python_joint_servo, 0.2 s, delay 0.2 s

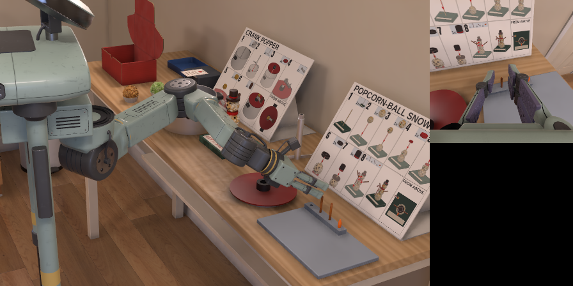R joints -40 97 84 128 141 86 -88, 775 -174 107, 86 -6 -50, -7 -100 0, 27. Torso joints 619. Base. Camera 25 -1491 914, 30 85 -42, 95 -32 4
arm.servo_j([-0.690, 1.699, 1.474, 2.241, 2.453, 1.500, -1.532])
arm.gripper.move(0.027)
torso.move(0.619)
base.move(0.000, 0.000, 0.000)

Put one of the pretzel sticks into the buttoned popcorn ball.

arm.servo_j([-0.685, 1.679, 1.508, 2.229, 2.489, 1.484, -1.536])
